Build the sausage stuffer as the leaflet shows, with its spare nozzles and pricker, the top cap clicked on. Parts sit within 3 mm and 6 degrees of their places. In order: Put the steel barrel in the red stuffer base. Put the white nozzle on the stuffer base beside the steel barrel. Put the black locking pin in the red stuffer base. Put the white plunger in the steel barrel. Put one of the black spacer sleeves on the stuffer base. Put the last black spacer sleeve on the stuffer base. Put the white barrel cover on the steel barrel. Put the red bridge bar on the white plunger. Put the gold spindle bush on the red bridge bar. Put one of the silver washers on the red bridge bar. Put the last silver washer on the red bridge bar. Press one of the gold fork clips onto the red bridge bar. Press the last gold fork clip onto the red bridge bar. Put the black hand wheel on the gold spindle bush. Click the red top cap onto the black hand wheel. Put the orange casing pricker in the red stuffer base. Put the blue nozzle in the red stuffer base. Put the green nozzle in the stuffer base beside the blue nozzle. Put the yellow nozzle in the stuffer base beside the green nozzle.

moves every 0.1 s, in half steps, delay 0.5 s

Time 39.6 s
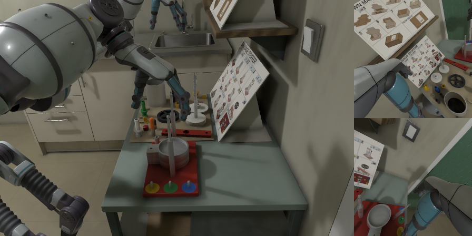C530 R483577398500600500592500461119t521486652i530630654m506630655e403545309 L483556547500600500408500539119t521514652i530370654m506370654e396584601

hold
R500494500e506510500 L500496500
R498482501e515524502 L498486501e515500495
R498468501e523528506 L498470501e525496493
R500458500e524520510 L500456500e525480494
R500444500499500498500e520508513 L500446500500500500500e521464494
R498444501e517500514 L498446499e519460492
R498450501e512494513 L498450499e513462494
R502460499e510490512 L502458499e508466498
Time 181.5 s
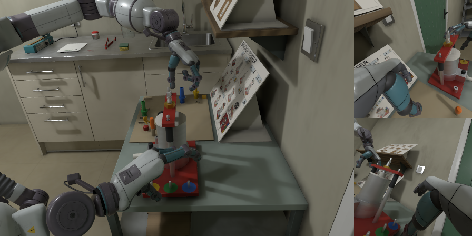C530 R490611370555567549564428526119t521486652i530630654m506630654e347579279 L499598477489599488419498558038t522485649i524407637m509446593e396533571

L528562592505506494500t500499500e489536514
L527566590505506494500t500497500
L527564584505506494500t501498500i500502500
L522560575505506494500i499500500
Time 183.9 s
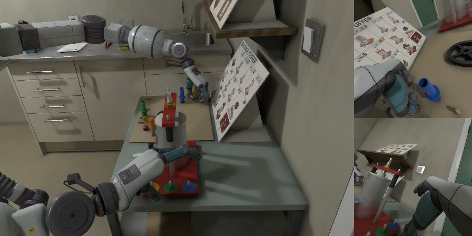C530 R490611370555567549564428526119t521486652i530630654m506630654e347579279 L514640527503600498430503571019t524470633i526415635m509446593e392561577

Li501505500
Lt500498500i501505500
Li501504500
Lt500498500i500504500
Lt500497500i500504500
Lt500497500i500504500
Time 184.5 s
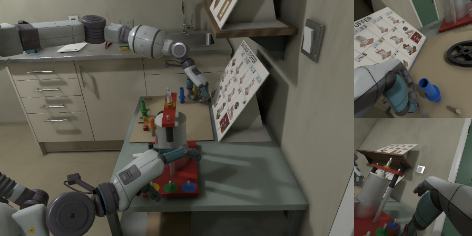C530 R490611370555567549564428526119t521486652i530630654m506630654e347580279 L514640527503600498430503571012t524465633i526420635m509446593e392561577

Lt500497500i501504500
Lt500501500i500501500
L500502500t500498499i500502499m500500498
Lm500501496
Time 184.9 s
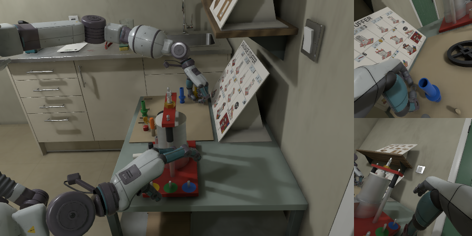C530 R490611370555567549564428526119t521486652i530630654m506630654e347579279 L514640527503600498430503571007t524463633i527425635m509446593e392561578

Lt500495499i500503499
Lm500500496
Lm500500496
Li501504498m500500496
L500496500m500500496
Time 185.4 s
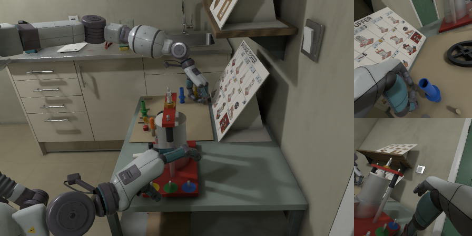C530 R490611370555567549564428526119t521486652i530630654m506630654e347579279 L514640527503600498430503571006t524462633i527426635m509446591e392561578

L499476498e501480502
L497452490m500499497
L493424475
L485414457
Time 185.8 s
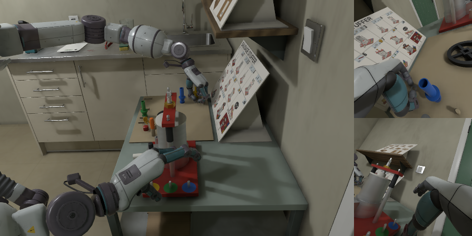C530 R490611370555567549564428526119t521486652i530630654m506630654e347579279 L514640527503600498430503571005t524462634i527426635m509446586e392561578

L483404444e493448506
L480406435501500502500e498444501
L476412428e503444495
L474418420501498502500
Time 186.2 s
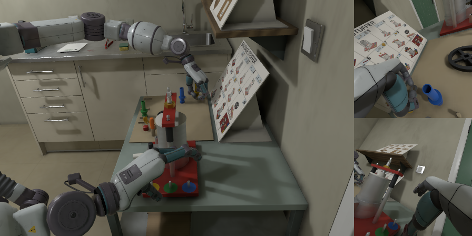C530 R490611370555567549564428527119t521486652i530630654m506630654e347579279 L513632525503600498430503571006t524462634i527426635m509446582e391556579

L473422416501498502500
L469434411
L472436406e513458480
L471440404501498502500e515452475
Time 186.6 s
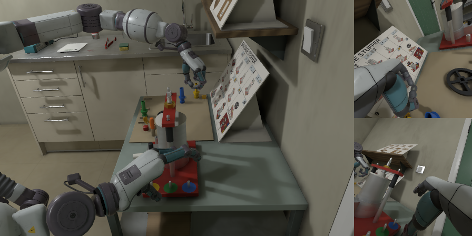C530 R490611370555567549564428526119t521486652i530630654m506630654e347580278 L509613512502600498430503571006t524462634i527426635m509445582e390545579

L473440404e518452470
L475442401501496502500e523458464
L476446399e523456460
L477452394500496500500e526458455
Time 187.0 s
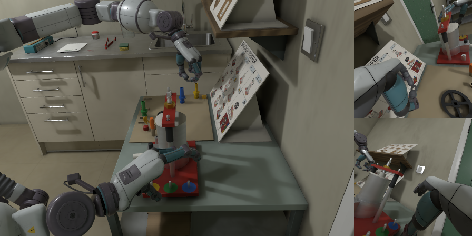C530 R490611370555567549564428527119t521486652i530630654m506630654e347579279 L503598494501600499429502570006t524462634i527426635m509445582e392536576

L474464393e527458450
L476472390500496500500e530462445
L473476389e530464441
L475484395500498500500e527470444
